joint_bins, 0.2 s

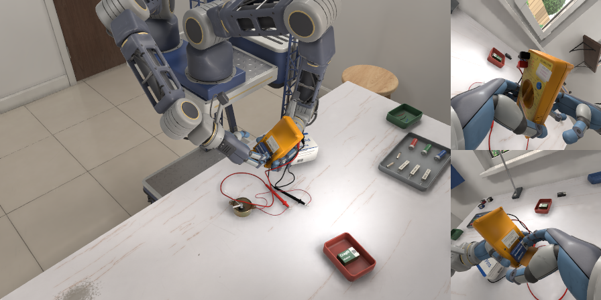R joints -40 69 39 68 21 49 -11, 347 467 146, -87 -12 -48, 9 92 -39, 63, tips 12 5 104, 20 79 105, 5 81 105, -9 34 55. L joints 91 63 -16 129 -77 -99 97, 320 495 126, 97 -22 5, -23 -93 29, 66, tips 10 3 104, 17 -77 107, 3 -75 105, -11 -75 103. Torso joints 527. Camera 914 975 791, -51 -56 -66, -73 68 -1

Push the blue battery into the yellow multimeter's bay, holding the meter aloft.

128 128 128 128 128 128 128 149 128 128 128 128 126 128 128 128 127 128 128 128 128 128 128 128 128 128 128 162 128 128 128 128 128 128 128 128 128 128 128 128 128
